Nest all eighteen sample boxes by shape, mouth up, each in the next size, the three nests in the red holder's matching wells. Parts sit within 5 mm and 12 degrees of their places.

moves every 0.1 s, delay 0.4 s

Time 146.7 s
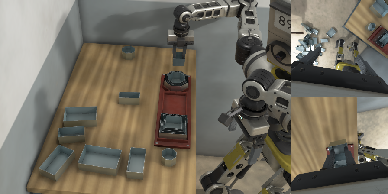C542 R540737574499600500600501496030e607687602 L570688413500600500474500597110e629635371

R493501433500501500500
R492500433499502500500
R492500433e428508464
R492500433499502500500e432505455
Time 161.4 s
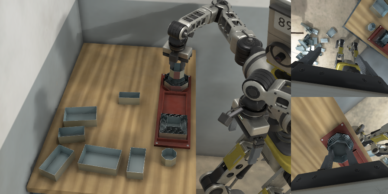C542 R538736557507599515588501453037e583691601 L570688413500600500474500597110e629636372

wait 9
R500504499500501500500
R500509499
R501518500
R501524500
R500523500
R499519500
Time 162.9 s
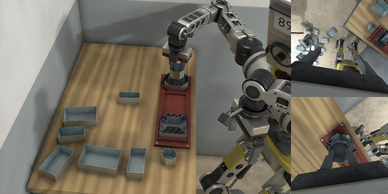C542 R538737557508599515588500453037e583691601 L570688413500600500474500597110e629636372

R500512500
R500506500500500500490
R500502500500500500490
R500501500500500500490
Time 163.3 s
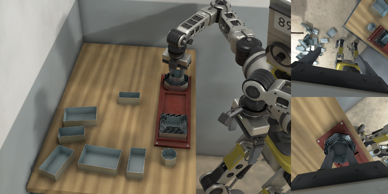C542 R538747557508598515588500453037e583691601 L570688413500600500474500597110e629636372

R500500500500500500492
hold
hold
R500498500
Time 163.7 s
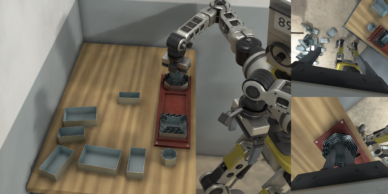C542 R538749557508598515588500453027e583691601 L570688413500600500474500597110e629636372

R500487500
R500477498500500500490
R499478491499498500500
R498486482499496500500
